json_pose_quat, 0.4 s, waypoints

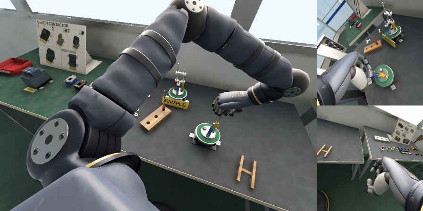R 360 -399 241, 0 26 -97, 100 0 0, 11, tips 17 28 106, 18 66 108, 6 43 74, -10 40 66, -21 39 59. L 509 158 198, 0 0 -100, 41 -91 0, 0, tips 18 -37 105, 19 -53 107, 6 -43 72, -10 -40 65, -21 -39 58. Base. Head 50 47. Camera 102 61 606, 44 52 -73, 76 -65 0
{"right": {"position": [0.360, -0.399, 0.241], "rotation": [0.092, -0.700, -0.702, -0.091], "gripper": 0.011, "thumb": [0.017, 0.028, 0.106], "index": [0.018, 0.066, 0.108], "middle": [0.006, 0.043, 0.074], "ring": [-0.010, 0.040, 0.066], "little": [-0.021, 0.039, 0.059]}, "left": {"position": [0.509, 0.158, 0.198], "rotation": [0.001, -0.978, -0.208, 0.001], "gripper": 0.000, "thumb": [0.018, -0.037, 0.105], "index": [0.019, -0.053, 0.107], "middle": [0.006, -0.043, 0.072], "ring": [-0.010, -0.040, 0.065], "little": [-0.021, -0.039, 0.058]}, "base": [0.000, 0.000, 0.000], "head": [0.865, 0.818]}

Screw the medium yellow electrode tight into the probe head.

{"right": {"position": [0.360, -0.400, 0.241], "thumb": [0.017, 0.029, 0.106], "ring": [-0.010, 0.040, 0.065]}, "left": {"position": [0.510, 0.158, 0.197], "rotation": [-0.001, -1.000, 0.002, -0.002], "thumb": [0.020, -0.052, 0.097], "index": [0.022, -0.038, 0.097], "middle": [0.007, -0.043, 0.069], "ring": [-0.010, -0.040, 0.062], "little": [-0.021, -0.039, 0.054]}}
